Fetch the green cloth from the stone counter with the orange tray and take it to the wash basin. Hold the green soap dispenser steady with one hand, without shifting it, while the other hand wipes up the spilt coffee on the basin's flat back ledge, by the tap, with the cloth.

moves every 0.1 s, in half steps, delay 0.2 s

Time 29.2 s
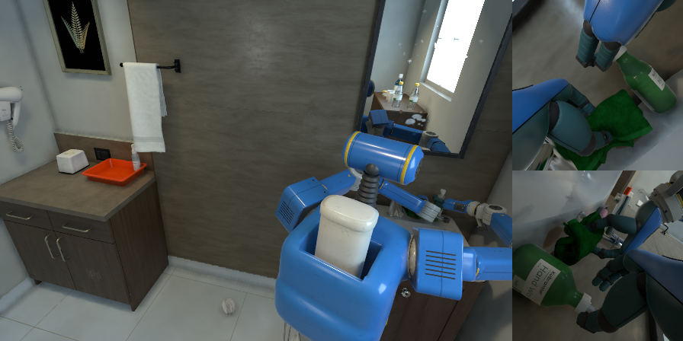C526 R730673542519521596402500519048t515517625i521578626m504580625e716652418 L703690541516586549473552419018t515467623i515434626m503434625e612637525

Rt500499500
hold
hold
R497496499
hold
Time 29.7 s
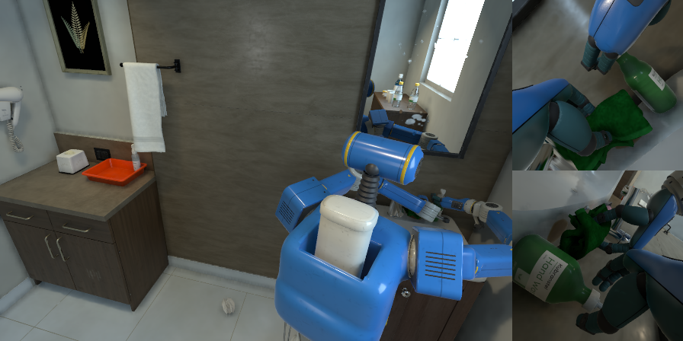C526 R731674545518521596402500519050t515515625i521579625m504580625e716652420 L703690541516586549473552419018t515467623i515434626m503434625e612637525

Rt500512500i500488500m500488500
hold
Rt500512500i500488500m500488500
Rt500503499i500497499m500498499
Rt500506498i500496499m500499499
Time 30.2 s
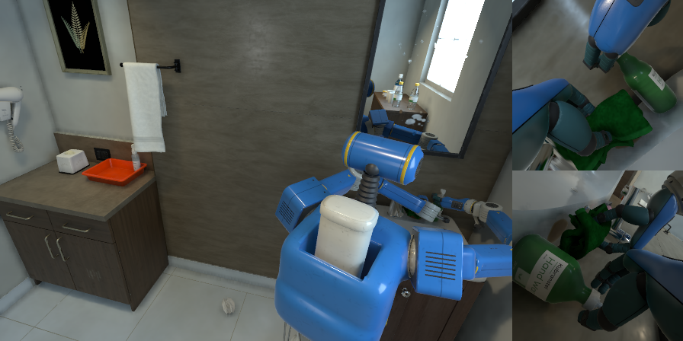C526 R731674546519521596402500519030t515524625i521569626m504569626e716652420 L703690541516586549473552419018t515467623i515434626m503434625e612637525

Rt501509498i500494498m500499499
hold
Ri500493498m500497499
Rt500509498i499492498m500497499
R497496499
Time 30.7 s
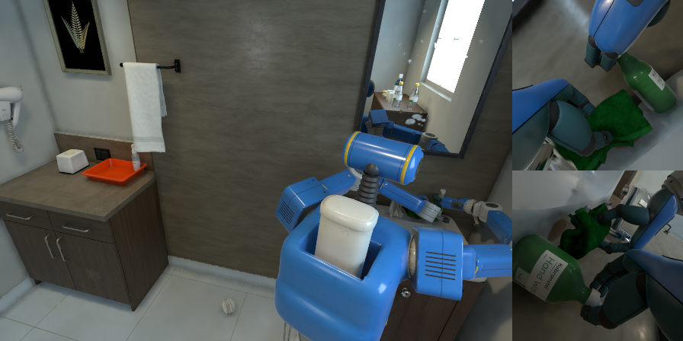C526 R731674546519521596402500519026t515527624i521568625m504567625e716652420 L703690541516586549473552419018t515467623i515434626m503434625e612637525

hold
L498496501
L500498509500498500500
L503502521501496502500
L506506536
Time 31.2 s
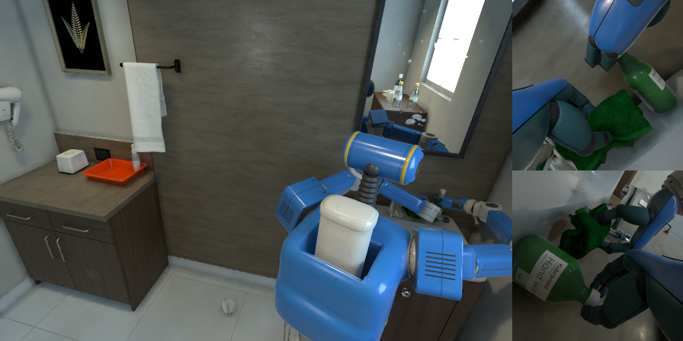C526 R731674546519521596402500519025t515527624i521567625m504566624e716652420 L703690542516586549474552419018t515467623i515434626m503434625e612638525

L510510543503496501500
L508516535503496501500
L505522520
L499526507
L498526501
